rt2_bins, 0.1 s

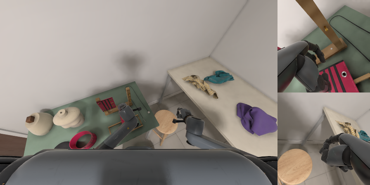R 356 -295 908, -1 0 -100, 95 -31 0, 0, tips 35 77 95, 29 110 121, 6 40 65, -13 38 59. L 419 104 865, -5 -2 -100, -87 -49 5, 15, tips 17 -24 108, 26 -68 109, 6 -44 75, -13 -40 66. Head 0 56. Camera 121 0 1576, 56 0 -83, 0 -100 0

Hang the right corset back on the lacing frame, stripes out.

0 128 128 128 128 128 128 255 128 128 128 128 128 128 128 128 128 128 128 128 129 129 123 128 128 128 215 128 128 128 128 128 128 128 128 128 128 128 128 128 128
